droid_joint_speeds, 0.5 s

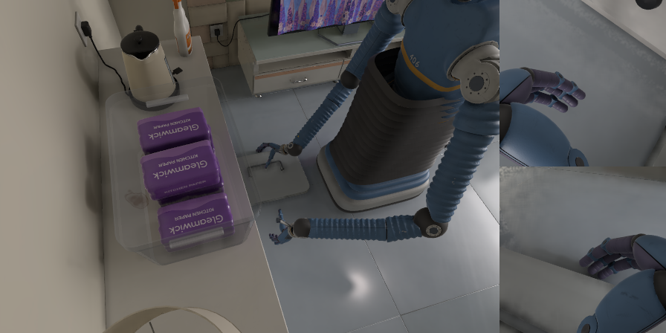R joints 13 14 -35 64 -49 -56 168, 581 -264 31, 67 9 -74, 7 -100 -7, 116, tips 15 -25 139, 23 109 142, 6 109 142, -10 110 137. L joints 24 30 -34 78 46 -50 92, 661 217 181, 5 -81 -58, -40 -55 73, 116, tips 15 27 139, 23 -111 142, 6 -110 142, -11 -111 138. Torso joints 168. Camera 978 763 1660, -16 -51 -84, -96 26 2

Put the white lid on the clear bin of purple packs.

[0.00, 0.00, 0.00, 0.01, 0.00, 0.00, 0.00, 0.20, -0.001, 0.021, 0.006, 0.000, -0.022, 0.000, 0.000, -0.016, 0.000, 0.000, -0.017, 0.000, 0.00, 0.00, 0.00, 0.00, 0.00, 0.00, 0.00, 0.00, 0.000, 0.000, 0.000, 0.000, 0.000, 0.000, 0.000, 0.000, 0.000, 0.000, 0.000, 0.000, 0.000]
